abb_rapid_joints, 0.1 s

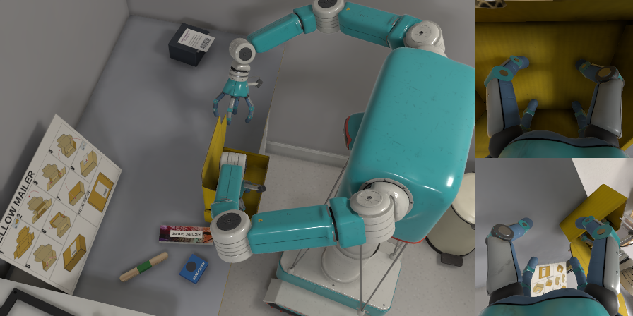R joints 68 35 -74 71 110 -58 -62, 515 -64 902, -9 57 -82, -13 81 57, 85, tips 0 -49 123, 50 0 123, 0 50 123, -50 0 123. L joints 69 42 -91 98 74 -66 38, 417 169 814, 1 -1 -100, -81 59 -1, 87, tips 0 50 123, 55 0 123, 0 -50 123, -56 0 123. Torso joints 494. Base. Camera 145 850 2283, 18 -48 -86, -92 -38 2
T_ROB_R: MoveAbsJ [68.5,35.2,-73.7,70.7,109.6,-58.3,-62.3], vmax, fine, tool0;
T_ROB_R: g_MoveTo 85.4;
T_ROB_R: Set_thumb [0.0,-49.3,123.3];
T_ROB_R: Set_index [50.0,0.0,123.4];
T_ROB_R: Set_middle [0.0,49.5,123.1];
T_ROB_R: Set_ring [-49.7,0.0,123.4];
T_ROB_L: MoveAbsJ [69.0,42.5,-91.1,98.4,73.6,-65.8,37.6], vmax, fine, tool0;
T_ROB_L: g_MoveTo 86.8;
T_ROB_L: Set_thumb [0.0,50.1,122.6];
T_ROB_L: Set_index [55.4,0.0,122.9];
T_ROB_L: Set_middle [0.0,-50.1,122.9];
T_ROB_L: Set_ring [-55.7,0.0,122.5];
Set_torso [494.4];
Set_base [0.0,0.0,0.0];

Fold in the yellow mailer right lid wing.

T_ROB_R: MoveAbsJ [69.5,29.9,-71.9,59.7,111.5,-61.9,-68.4], vmax, fine, tool0;
T_ROB_R: g_MoveTo 86.1;
T_ROB_R: Set_thumb [0.0,-49.4,123.3];
T_ROB_R: Set_index [50.1,0.0,123.4];
T_ROB_R: Set_middle [0.0,50.2,122.9];
T_ROB_R: Set_ring [-50.2,0.0,123.3];
T_ROB_L: MoveAbsJ [68.3,41.8,-91.8,97.5,73.1,-65.5,37.7], vmax, fine, tool0;
T_ROB_L: g_MoveTo 87.4;
T_ROB_L: Set_index [62.4,0.0,122.9];
T_ROB_L: Set_middle [0.0,-50.3,122.4];
T_ROB_L: Set_ring [-59.7,0.0,123.5];
Set_base [-0.2,0.0,0.0];
